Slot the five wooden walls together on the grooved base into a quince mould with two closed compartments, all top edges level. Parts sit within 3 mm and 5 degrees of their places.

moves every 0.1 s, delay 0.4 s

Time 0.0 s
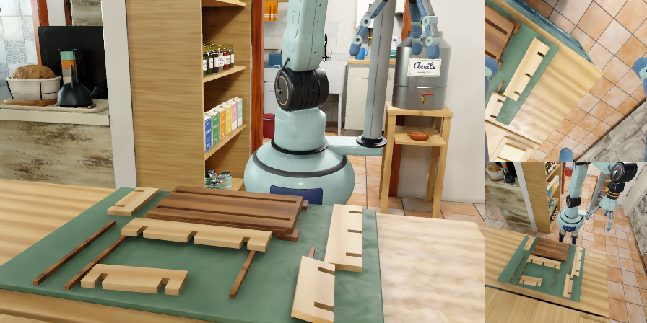C516 R571509468500600500598500483142t500418647i571541647m429541647e541450550

hold
B501502499
B505508496
B511516492
B515524489
B518529487
B520531486
B520531486
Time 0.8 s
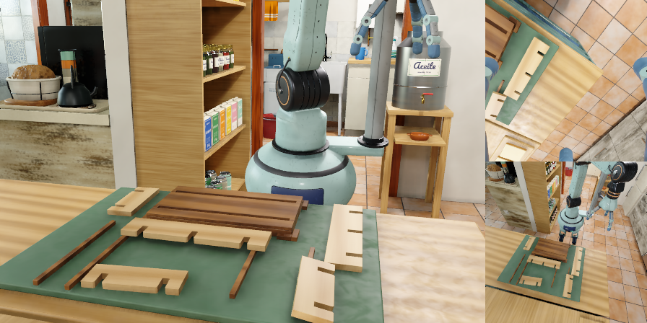C516 R571509467500600499598500482142t500418647i571541647m429541647e542450549

B518528487
B515523489
B511517492
B506509495
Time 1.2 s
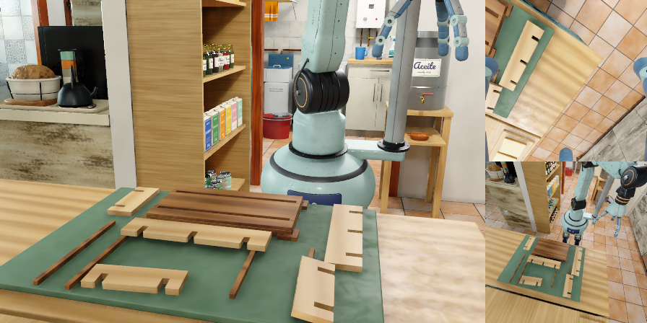C516 R579509455500600500598500478142t500418647i571541647m429541647e552450539

hold
hold
hold
hold
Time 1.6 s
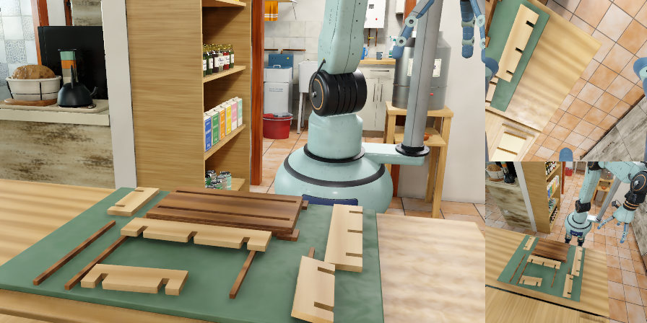C516 R584510446500600500597500475142t500418647i571541647m429541647e560450530

hold
hold
hold
R500499500
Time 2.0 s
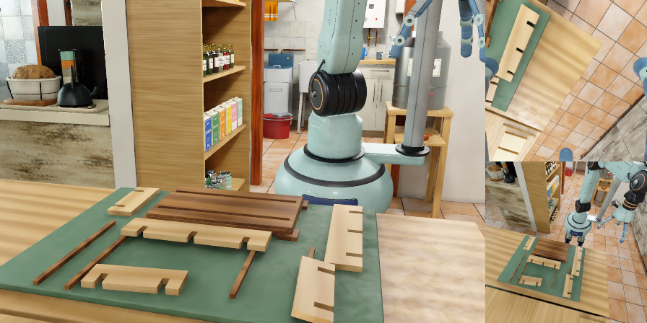C516 R583509446500600500597500475142t500418647i571541647m429541647e561450530

R500494500e500494500
R500485499e500484501
R499477499499500500500e500476501
R499475498e501475501
R500475499e501475500
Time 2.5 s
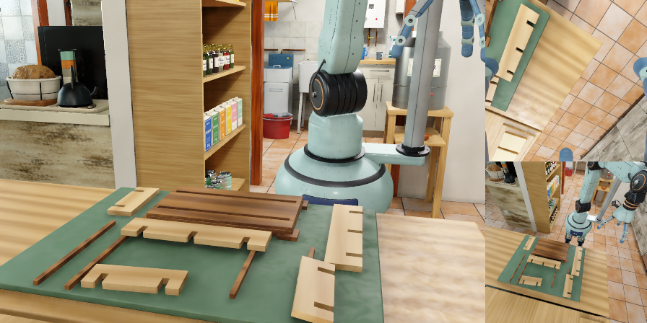C516 R583509446500600500597500475142t500418647i571541647m429541647e561450530

R501481500e501475500
R500491501501500500500e501478500
R500499501
hold
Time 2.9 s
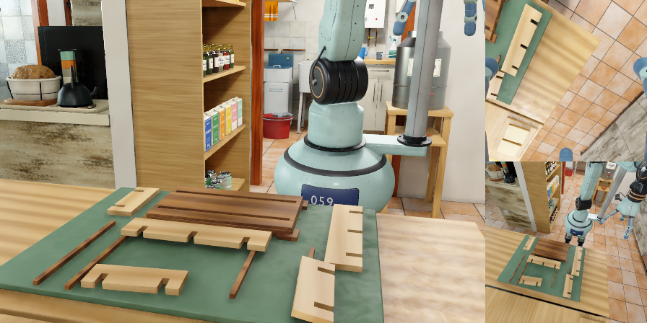C516 R583498446500600499597500475142t500418647i571541647m429541647e561441530

hold
hold
hold
R491514496500511500500t500509500i492495500m508495500
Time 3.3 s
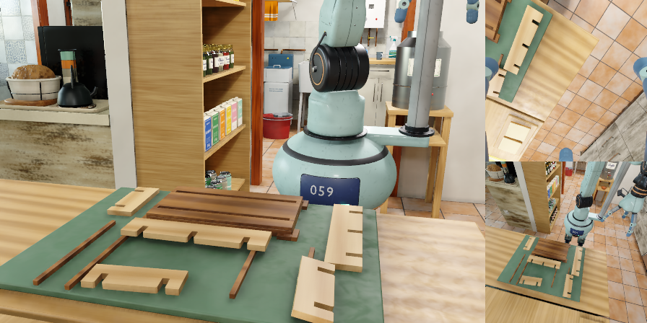C516 R583496445500600500597500475142t500418647i571541647m429541647e561432530

R483528496500523500500t500512500i490494500m510494500
R478534497500533500500t500511500i491495500m509495500
R474537497500542500500t500508499i491495499m509495499
R474536496500546500500t500506500i491495500m509495500
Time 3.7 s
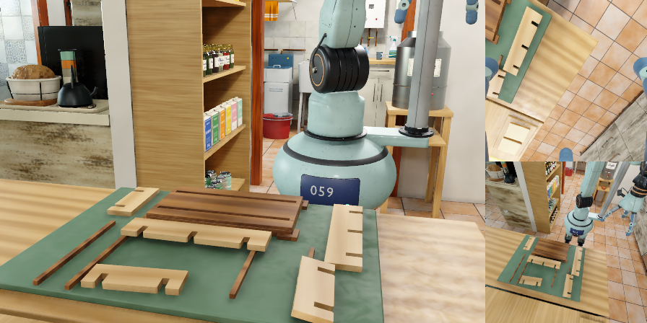C516 R583496446500600499596500473142t500419647i570541647m430541647e561433530

R475533496500546500500t500505500i491495500m509495500
R477530496500545500500t500506500i490494500m510494500
R478528497499545501500t500507500i496498500m504498500
R478528497499546501500t500508500i496498500m504498500
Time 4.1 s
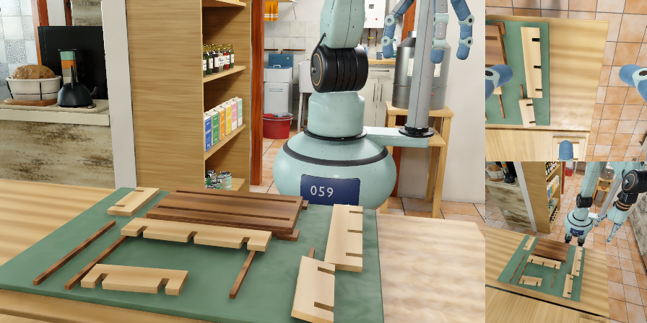C516 R573511444500600500568500427116t500433647i557533647m443533647e560433529

R479529497500546500500t500503500i499500500m501500500
R479529497500547500500t500503500i489493499m511493499
R479529497500546501500i499499500m502499500
R480530497500545501500t500501500i499499500m501499500
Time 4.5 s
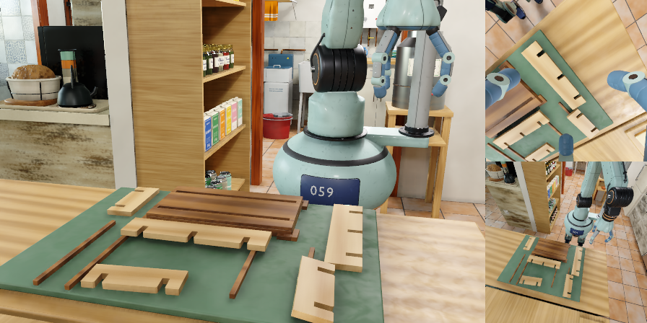C516 R563525443500600500506500400097t500441647i548528647m452528647e559434525

R480532497499545500500t500503500i504502500m496502500
R480534497499546500500
R480538497500546501500t500502500
R481545497500546501500
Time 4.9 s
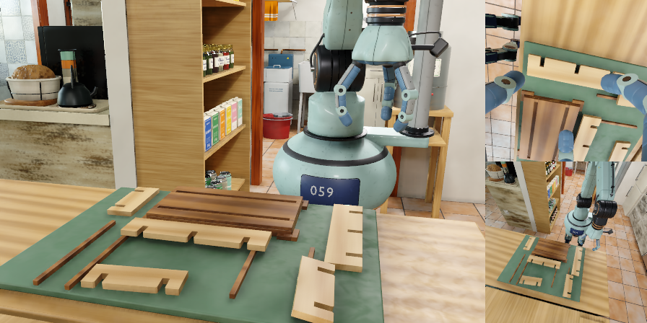C516 R553538442500600500439500421086t500445647i543525647m457525647e557436520

R482549497500544500500
R485545498499535500500
R490535499499522501500
R496518500499511501500
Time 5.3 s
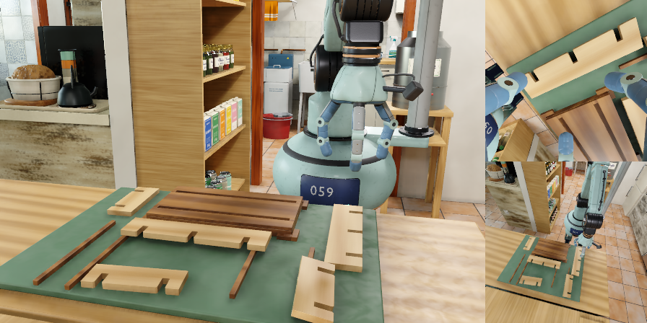C516 R545554440500600501403500478089t500447647i546526646m455526646e554439511

R499506500
R500500500500500500500
hold
hold
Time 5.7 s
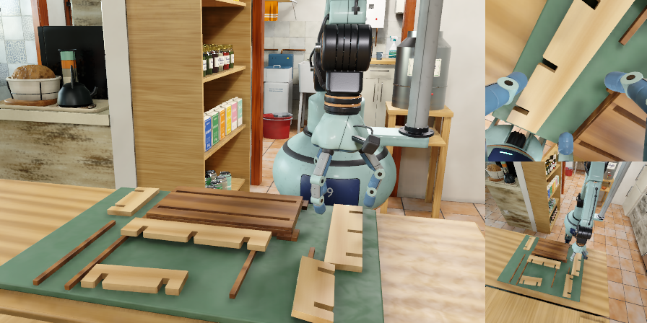C516 R539572439500600500403500523089t500447647i546526646m455526646e550446499

R501505495
R502511492500501500500
R501509496
R500504501
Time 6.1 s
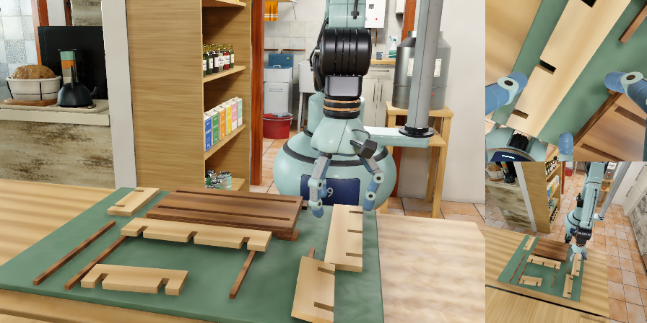C516 R539572439500600500403500524089t500447647i546526646m455526646e550447498

R500506500
R500512496499501501500
R500515496
R500515498500500500500
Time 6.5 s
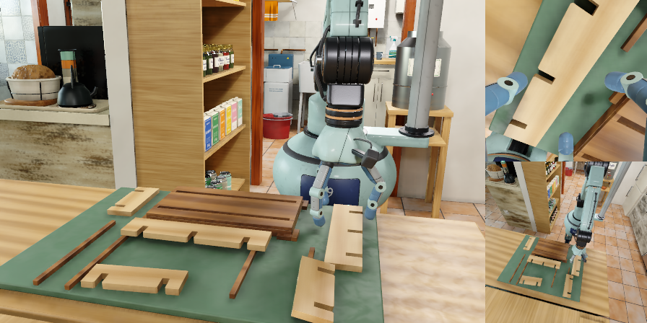C516 R539575437500600501403500525089t500447647i546526646m455526646e550449495

R500513500
R500509501
R500505501
R500502500
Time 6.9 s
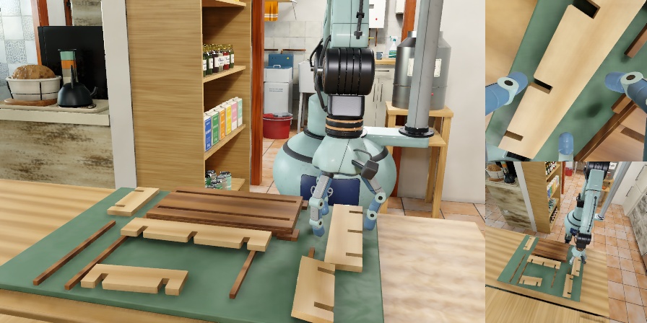C516 R539580436499600500403499526089t500447647i546526646m455526646e549451492

hold
Rt500506500i494497500m506497500
Rt500512500i489494500m511494500
Rt500512500
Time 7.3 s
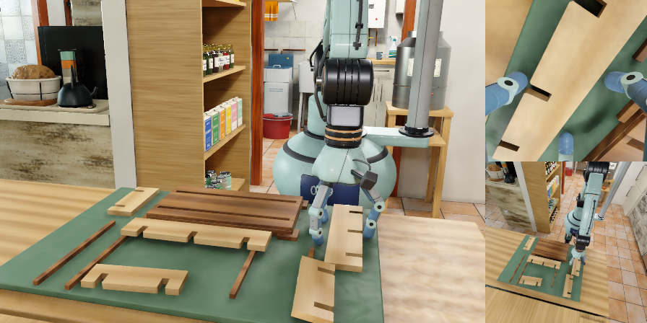C516 R539584437499600500403499526089t500447647i546526646m454526646e549453490

Rt500498500i490494500m511494500
Rt500500499i498499500m502499500
Rt500502499
Rt500507499i497498499m503498499
hold
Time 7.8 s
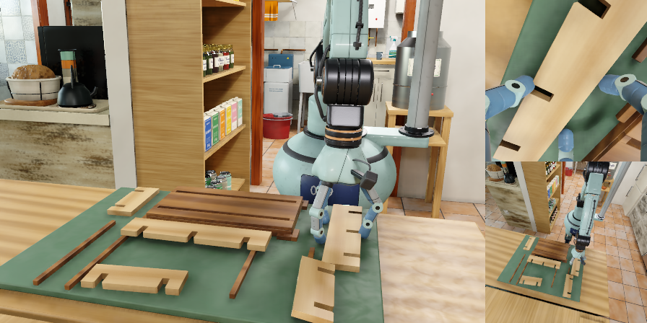C516 R539584437499600500403499526073t500457647i539522647m461522646e549453490

Ri496497500
R500498500
R500495500
R500491500
R500488500
R500484500
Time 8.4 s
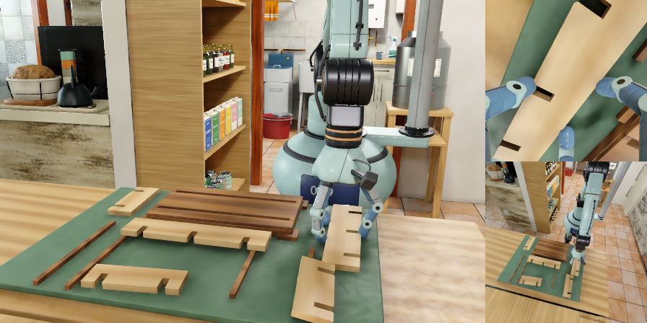C516 R539584436499600500403499525068t500457646i536522646m464521646e549453490

R500483500
R500484500i499497499
R500486500
R500492500
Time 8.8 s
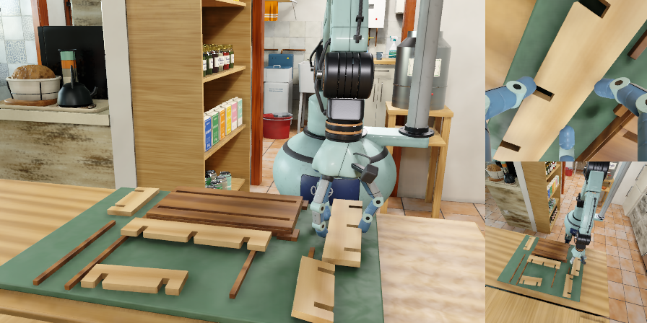C516 R539580436499600500403499526067t500457646i534521647m465521646e549451492

R500497500
hold
hold
R483500506500512500500
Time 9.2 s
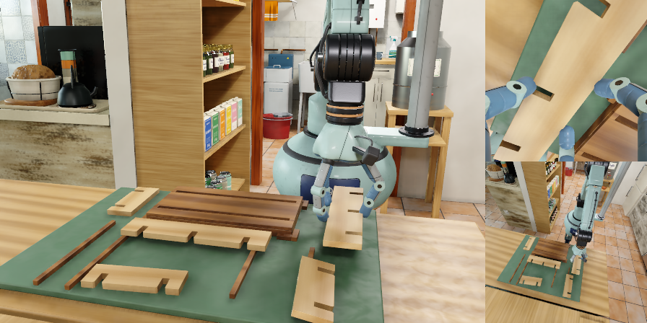C516 R539573437499600500403500525067t500457646i534521646m465521646e550448496

R464500513500525500500i500497500m501497500
R451500518500536500500
R446501520500544500500
R446501520500549500500
R446501520501551501500
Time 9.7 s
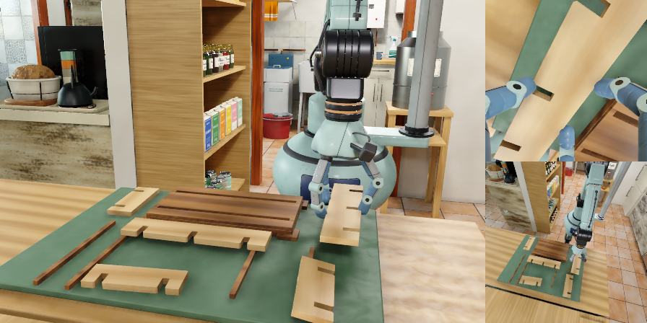C516 R537573438499600500405499532067t500457646i534521646m465521646e549448497

R450501518501550501500
R453501517500549501500
R461500514500540501500
R470500511501531501500
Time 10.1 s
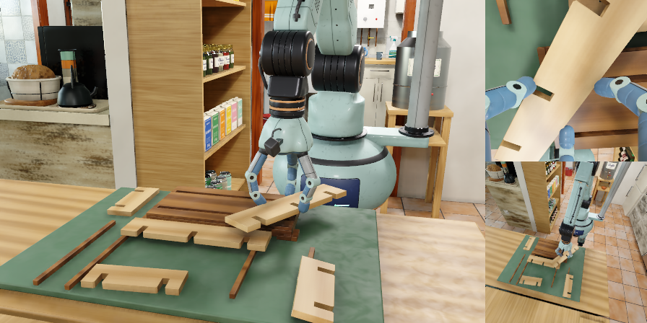C516 R514573446500600500443500582067t500457646i535521646m465521646e539448500

R484500506501516501500
R495500502500505501500m500497500
hold
hold
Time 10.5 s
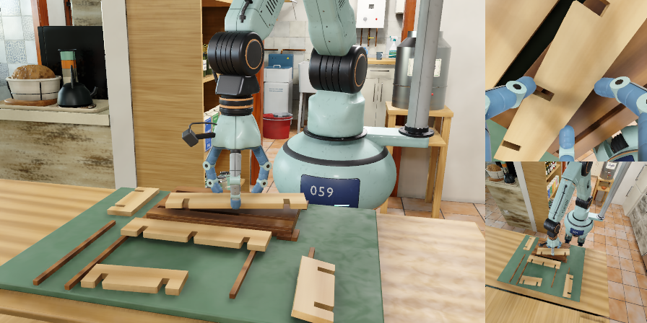C516 R494573453500600500510500600067t500457646i535521646m465521646e530449502

R498502491
R496505482
R496507481500501500500i498498500m502498500
R497508485
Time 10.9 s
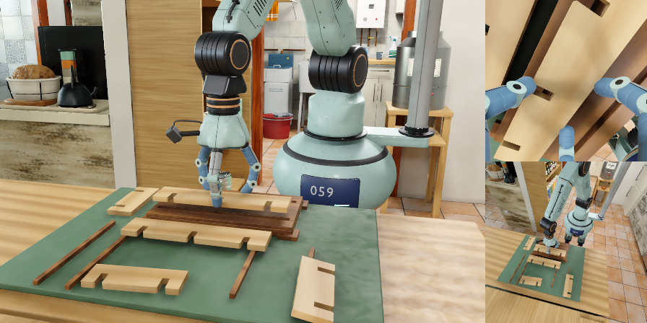C516 R490574455500600500525500597067t500457646i535521646m465521646e528450503

R498508492
R499507496t500504500m501499500
Rt500501500i500499500m500499500
Rt500499500i501501500m499500500
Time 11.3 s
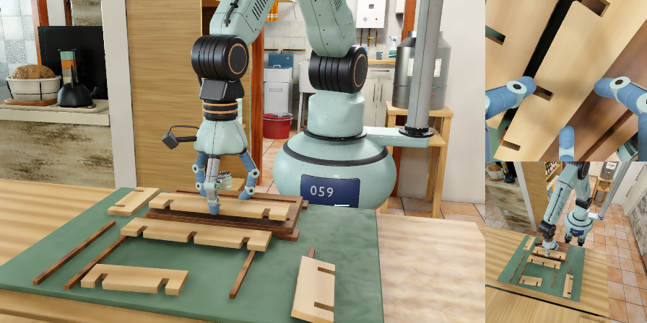C516 R489575449500600501525499597067t500457646i535521646m465521646e527453499

Rt500497500i503502500m497501500
Rt500495500i505503500m495502500
Rt500492500i508504500m491504500
Rt500496500i506502500m493503500
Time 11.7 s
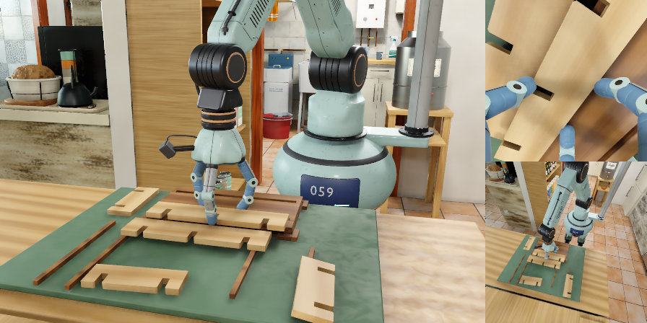C516 R488578447500600501525499597067t500457647i535521647m466521647e525455496

Rt500499500i504501500m496502500
hold
R499500499
R499499497502500499500
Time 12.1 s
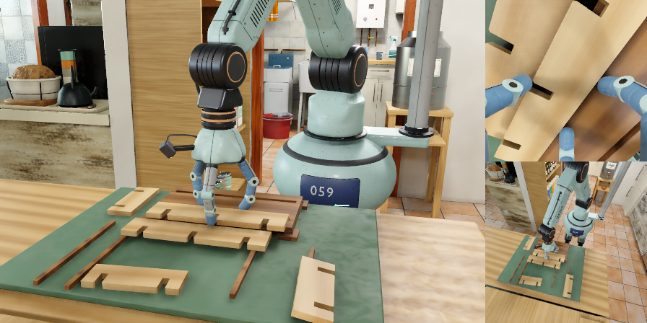C516 R488578447499600500525500597078t500451647i539524647m461523647e526455497

R500496497508500497500
R502494496514500496500i500499500
R508496492512500497500t500504500i495497500m505497500
R514498489506500499500t500505500i496498500m504497500
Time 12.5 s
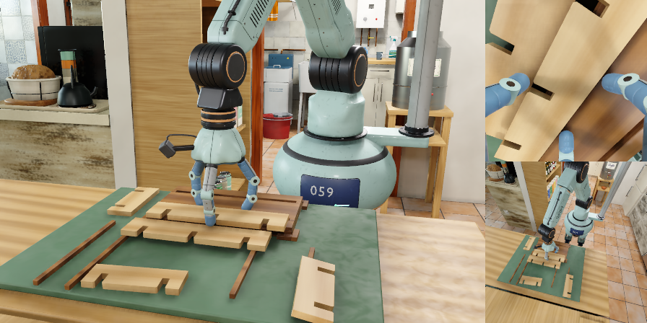C516 R488578447500600501525499597084t500450647i543525647m457525647e525455496

R513501493499500501500t500502500i498499500m502499500
R508503498494500501500t500504499i495497499m505497499
R503503503493500501500t500502500i498499500m502499500
R501502505494500502500t500504500i495497500m505497500
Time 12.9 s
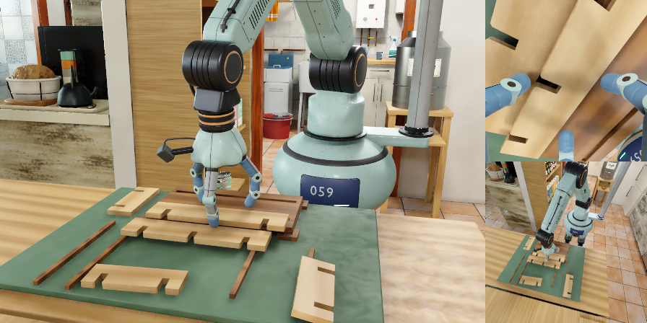C516 R490576444504599516525483595079t500452647i541523647m459524647e525460491

R501503505495500502500t500504500i495497500m505497500
R501503504495500501500i495497499
Rt500499500i501500500m500499500
Rm498500500
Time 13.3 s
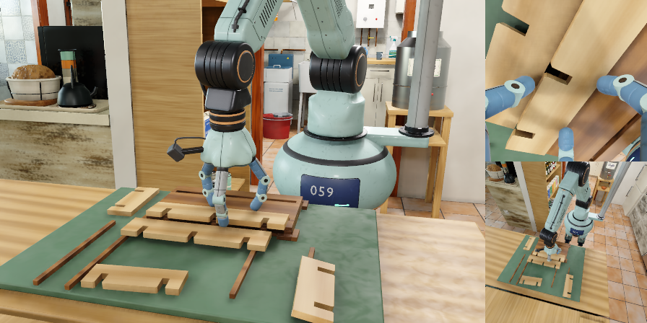C516 R493577444502600508525492596072t500456646i538522646m462522646e527457493

R500501500i503501501
hold
hold
R500501501i500499500
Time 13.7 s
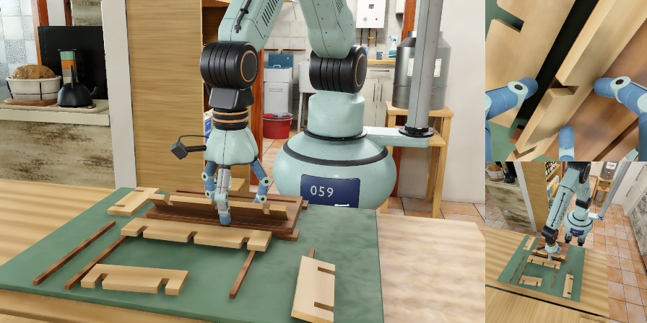C516 R494577445501600504525496597067t500458646i535521646m464521646e528455495

R500501501499500500500t500504500i495497499m505497500
R500501502t500507499i490494498m509494498
R500501502498500500500
R500501502498500501500t500508499i489493498m511493498
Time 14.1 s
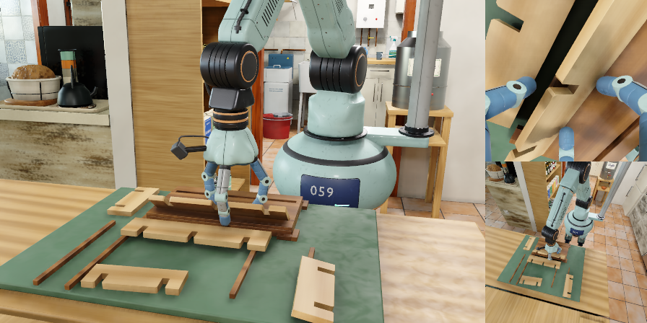C516 R494578445501600504525496597070t500457646i537522647m463522646e528455495

R501501501498500501500i494495499m506496499
R501500501497500501500t500507499i492494498m508495499
R500500501497500501500t500507499i492494498m508494498
R500500502496500501500
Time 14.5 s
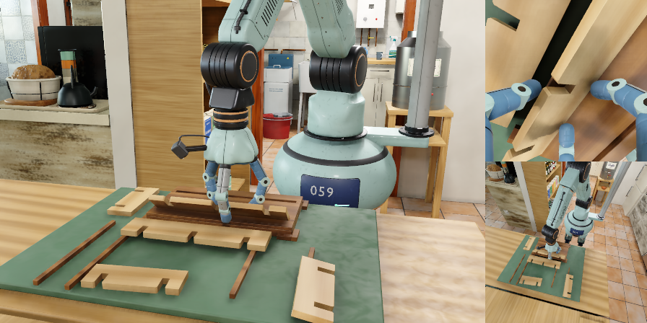C516 R494578446501600502525498597055t500463646i530519645m470518645e528455496

R500500502495500501500t500506499i493495498m507495498
R501501502494500501500t500506499i494495499m506495499
R501500502493500501500t500505499i495496499
R501500502493500502500t500504499i495496499m504496499
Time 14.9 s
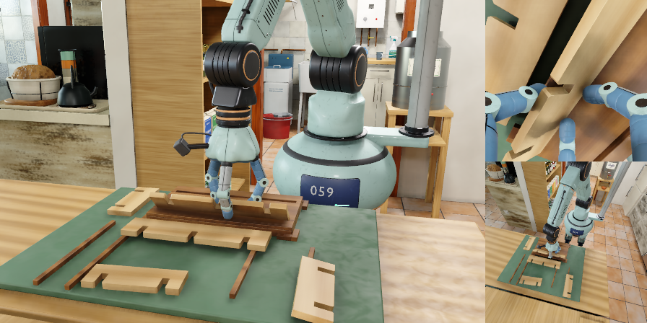C516 R494578447499600498525502597038t500471645i522514644m478514644e529453497

R500500503493500502500t500504500i495496499m504496499
R501500503494500502500t500504500i496496499m504496499
R501501503495500501500t500504500i497496499m504496499
R501501502495500501500t500504499i497496499m504496499
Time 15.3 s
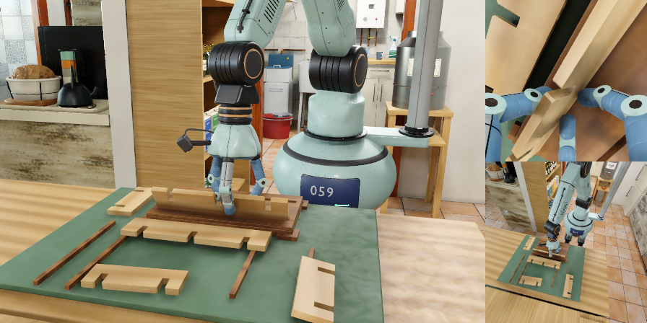C516 R494577448497599489525512596026t500477644i517511643m483511643e530451501

R500500502495500501500t500504499i496497499
R500500502495500501500t500504499i496496499m504496499
R500500502495500501500t500504499
R500500502497500501500t500504499i497496499m504496499
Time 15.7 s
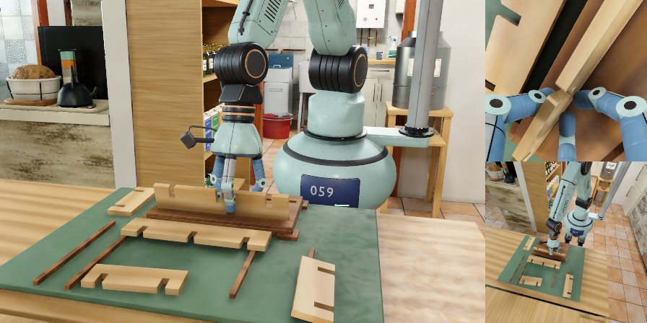C516 R495578449495598480525520595018t500481644i513509643m487509643e530448504

R500500500500500500500t500504499
R501501497509500497500t500504499i497496498m504496498
R500501496517500495500t500505499i497496498
R498502497519500496500i497496498
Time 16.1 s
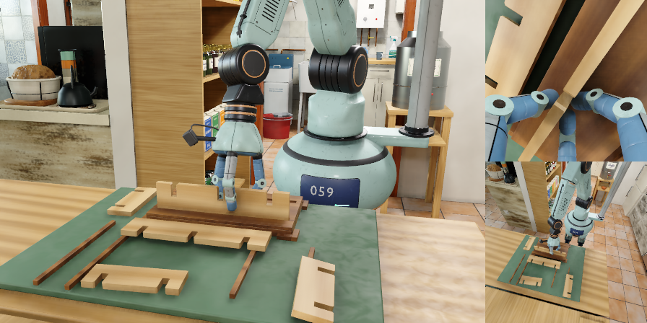C516 R495578450493596473524527593013t500483644i511508643m489508643e531447506

R498502498516500497500
R499501499509500498500t500501500i502499501m498499501
Rt500494501i509503503m491503503
Rt500490501i514506504m486506504
